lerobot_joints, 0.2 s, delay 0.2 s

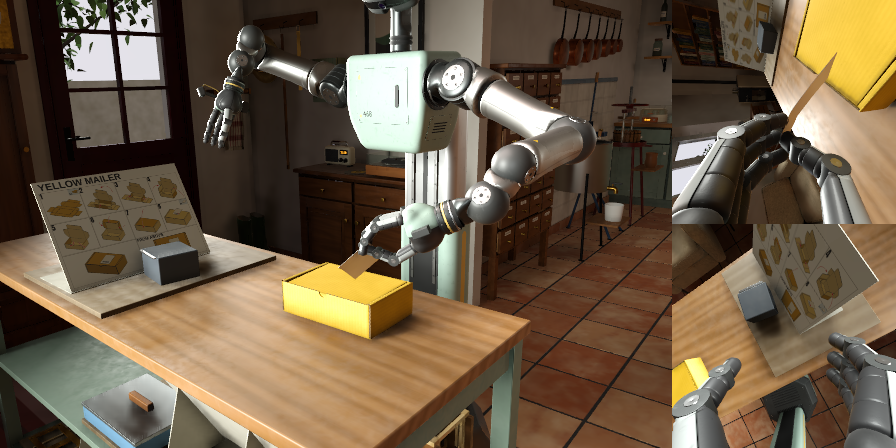R joints 144 69 -121 132 -81 6 -99, 475 -329 357, 40 -1 -91, -31 -94 -13, 100, tips 0 -60 145, 23 58 147, 0 58 147, -23 58 147. L joints 20 69 -19 82 -55 37 35, 579 389 203, 47 -78 -41, -20 36 -91, 0, tips 0 4 143, 23 -5 145, 0 -10 147, -23 -1 144. Torso joints 820. Base. Camera 1289 1099 510, -64 -73 -25, -74 67 -3
{"right_j1.pos": 144.5, "right_j2.pos": 68.9, "right_j3.pos": -121.3, "right_j4.pos": 132.4, "right_j5.pos": -81.3, "right_j6.pos": 5.8, "right_j7.pos": -99.0, "right_grip.pos": 79, "right_thumb_x.pos": 0.0, "right_thumb_y.pos": -59.6, "right_thumb_z.pos": 145.1, "right_index_x.pos": 23.0, "right_index_y.pos": 58.0, "right_index_z.pos": 146.6, "right_middle_x.pos": 0.0, "right_middle_y.pos": 57.7, "right_middle_z.pos": 146.8, "right_ring_x.pos": -23.0, "right_ring_y.pos": 58.0, "right_ring_z.pos": 146.6, "left_j1.pos": 19.6, "left_j2.pos": 68.9, "left_j3.pos": -19.0, "left_j4.pos": 81.7, "left_j5.pos": -54.6, "left_j6.pos": 37.4, "left_j7.pos": 34.7, "left_grip.pos": 0, "left_thumb_x.pos": 0.0, "left_thumb_y.pos": 3.7, "left_thumb_z.pos": 142.6, "left_index_x.pos": 23.0, "left_index_y.pos": -4.5, "left_index_z.pos": 144.7, "left_middle_x.pos": 0.0, "left_middle_y.pos": -9.8, "left_middle_z.pos": 146.6, "left_ring_x.pos": -23.0, "left_ring_y.pos": -0.6, "left_ring_z.pos": 144.2, "t1.pos": 820.3, "forward.pos": 0.0, "left.pos": 0.0, "turn_left.pos": 0.0}

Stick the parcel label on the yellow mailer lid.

{"right_j1.pos": 144.4, "right_j2.pos": 69.4, "right_j3.pos": -121.4, "right_j4.pos": 132.2, "right_j5.pos": -81.3, "right_j6.pos": 5.7, "right_j7.pos": -99.7, "right_grip.pos": 79, "right_thumb_x.pos": 0.0, "right_thumb_y.pos": -58.8, "right_thumb_z.pos": 144.8, "right_index_x.pos": 23.0, "right_index_y.pos": 57.6, "right_index_z.pos": 146.5, "right_middle_x.pos": 0.0, "right_middle_y.pos": 57.2, "right_middle_z.pos": 146.6, "right_ring_x.pos": -23.0, "right_ring_y.pos": 57.4, "right_ring_z.pos": 146.7, "left_j1.pos": 19.6, "left_j2.pos": 68.8, "left_j3.pos": -19.0, "left_j4.pos": 82.1, "left_j5.pos": -54.6, "left_j6.pos": 37.0, "left_j7.pos": 34.9, "left_grip.pos": 0, "left_thumb_x.pos": 0.0, "left_thumb_y.pos": -3.0, "left_thumb_z.pos": 139.4, "left_index_x.pos": 23.0, "left_index_y.pos": -2.4, "left_index_z.pos": 144.0, "left_middle_x.pos": 0.0, "left_middle_y.pos": 0.5, "left_middle_z.pos": 142.3, "left_ring_x.pos": -23.0, "left_ring_y.pos": -0.9, "left_ring_z.pos": 144.3, "t1.pos": 820.3, "forward.pos": -3.5, "left.pos": 21.2, "turn_left.pos": 6.5}
